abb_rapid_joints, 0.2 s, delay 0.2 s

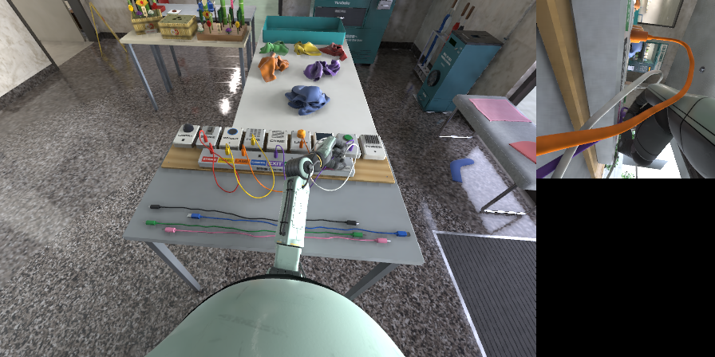R joints 4 20 94 -48 -53 -19, 741 -216 56, 17 -87 -47, 98 8 20, 0, tips 20 42 129, 25 69 133, 8 54 77, -14 51 68. Torso joints 502. Base. Camera 106 9 677, 63 7 -77, 11 -99 0
MoveAbsJ [4.2,20.0,94.3,-47.5,-53.5,-18.9], vmax, fine, tool0;
g_MoveTo 0.0;
Set_thumb [19.8,42.1,128.6];
Set_index [24.8,68.9,132.6];
Set_middle [8.4,53.5,76.7];
Set_ring [-13.9,51.0,67.8];
Set_torso [502.5];
Set_base [0.0,0.0,0.0];

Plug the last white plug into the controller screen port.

MoveAbsJ [4.1,19.9,94.3,-47.9,-53.2,-18.6], vmax, fine, tool0;
g_MoveTo 10.8;
Set_thumb [23.5,34.7,128.6];
Set_index [23.0,77.2,130.0];
Set_middle [7.4,52.9,90.0];
Set_ring [-13.8,49.4,79.2];
Set_base [0.1,0.0,0.0];
